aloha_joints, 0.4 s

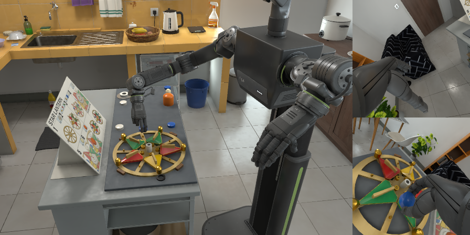R joints 30 52 -38 87 92 -71 -67, 479 -271 94, -1 0 -100, 17 99 0, 31, tips 13 17 104, 20 60 105, 5 61 105, -9 36 47, -18 35 43. L joints 56 119 -39 124 105 -61 16, 358 431 426, 0 0 -100, -100 0 0, 81, tips 13 10 103, 18 -89 104, 3 -90 105, -11 -90 102, -24 -88 86. Torso joints 853. Base. Camera 740 825 830, -31 -80 -52, -93 36 0
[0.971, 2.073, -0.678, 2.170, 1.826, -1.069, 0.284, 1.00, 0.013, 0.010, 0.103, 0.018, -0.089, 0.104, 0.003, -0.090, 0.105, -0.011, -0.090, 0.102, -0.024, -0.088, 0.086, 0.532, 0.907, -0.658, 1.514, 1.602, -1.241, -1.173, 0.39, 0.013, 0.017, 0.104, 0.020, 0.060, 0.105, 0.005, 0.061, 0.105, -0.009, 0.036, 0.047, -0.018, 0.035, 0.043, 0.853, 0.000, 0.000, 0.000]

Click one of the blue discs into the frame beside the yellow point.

[0.974, 2.075, -0.680, 2.169, 1.830, -1.069, 0.281, 1.00, 0.013, 0.010, 0.103, 0.018, -0.089, 0.104, 0.003, -0.090, 0.105, -0.011, -0.090, 0.102, -0.024, -0.088, 0.086, 0.975, 0.536, -1.178, 1.103, 1.748, -1.303, -1.502, 0.20, 0.015, 0.039, 0.099, 0.019, 0.049, 0.103, 0.005, 0.051, 0.102, -0.009, 0.035, 0.047, -0.018, 0.035, 0.043, 0.853, 0.000, 0.000, 0.000]
